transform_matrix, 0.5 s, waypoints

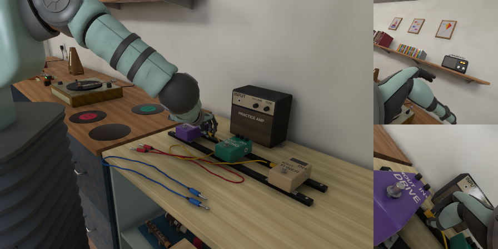R 314 -593 802, 20 -28 -94, 67 -66 34, 8, tips 14 28 105, 17 49 106, 3 48 105. L 483 69 1176, 12 -98 -14, -91 -5 -41, 81, tips 13 10 103, 18 -89 104, 3 -89 105. Camera -629 -482 1234, 92 -2 -39, -2 -100 0
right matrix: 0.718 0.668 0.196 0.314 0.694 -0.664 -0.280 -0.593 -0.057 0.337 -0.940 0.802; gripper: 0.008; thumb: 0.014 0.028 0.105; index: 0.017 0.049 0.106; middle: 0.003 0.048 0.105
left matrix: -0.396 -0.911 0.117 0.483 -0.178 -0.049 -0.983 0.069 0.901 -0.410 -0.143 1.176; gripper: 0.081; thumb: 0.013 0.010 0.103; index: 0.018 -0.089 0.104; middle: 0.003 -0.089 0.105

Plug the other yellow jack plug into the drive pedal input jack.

right matrix: 0.718 0.668 0.196 0.329 0.694 -0.664 -0.280 -0.581 -0.057 0.337 -0.940 0.802; gripper: 0.000; thumb: 0.019 0.065 0.084; index: 0.016 0.024 0.093; middle: 0.004 0.035 0.099
left matrix: -0.396 -0.911 0.116 0.483 -0.177 -0.048 -0.983 0.068 0.901 -0.410 -0.142 1.177
